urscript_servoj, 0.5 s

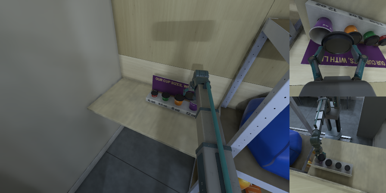R joints -16 99 140 140 0 -77 -1, 833 231 182, 36 11 -93, -29 96 0, 78. Torso joints 604. Camera 31 208 783, 68 34 -65, 45 -89 0
servoj([-0.2851, 1.7313, 0.140, 0.140, 0.0076, -1.3427, -0.0101])
rq_move(48)
set_torso([0.604])

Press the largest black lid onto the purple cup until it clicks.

servoj([-0.2195, 1.7105, 0.145, 0.145, -0.0012, -1.3201, -0.0076])
rq_move(77)
